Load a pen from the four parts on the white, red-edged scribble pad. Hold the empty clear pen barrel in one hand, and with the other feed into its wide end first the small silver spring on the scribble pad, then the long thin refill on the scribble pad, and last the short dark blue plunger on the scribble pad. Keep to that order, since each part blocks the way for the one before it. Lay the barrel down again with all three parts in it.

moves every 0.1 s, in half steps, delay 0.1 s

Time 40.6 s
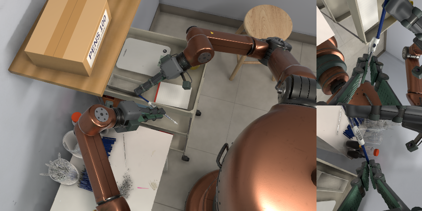C567 R478752372417547470472419449004e610757411 L494755350570564532549425544007e474732248

hold
R506496494504498506500
hold
hold
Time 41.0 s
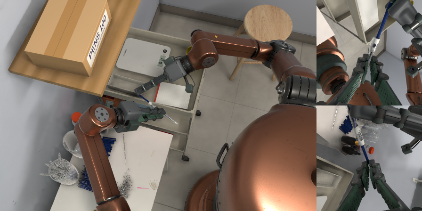C567 R478750372414543472478420444004e612758410 L494755350570564532549425544007e474732248

hold
R502500498
R498500498
R498500500
R496500500
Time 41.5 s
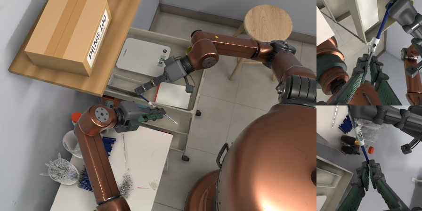C567 R478750372414543472478420444004e611758410 L494755350570564532549425544007e474732248

R498498502
hold
hold
hold
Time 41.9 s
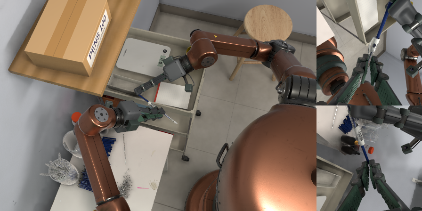C567 R477750372414543472478420444004e611757410 L494754350569564533549425544007e474732248

R498498496502492502500
R496496494504486506500
R494494492508480508500
R494494490510476510500
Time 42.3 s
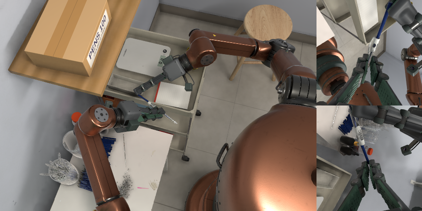C567 R477750371415542467484421441004e611757411 L494754350569564533549425544007e474732248

R496494490510476510500
R498494490510478510500
R500494492
R500496494
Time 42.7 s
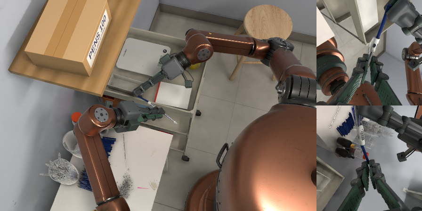C567 R476749370418540460494423436004e610756412 L494754350569564533549425544007e474732248

R500498494
hold
R502500498498504498500
R504502502496510496500
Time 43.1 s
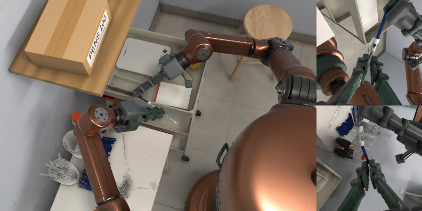C567 R476749369418539459496424435004e609756412 L494754350569564533549425544007e474732248

R506504504492516492500
R506504506490520492500
R508506508488522490500
R508506508488522492500
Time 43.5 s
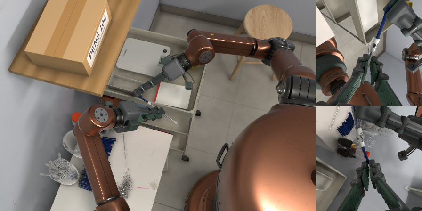C567 R477750370416541465486421440004e611756412 L494754350569564533549425544007e474732248

R508506506490520492500
R508504504494514494500
R506502502496508496500
hold
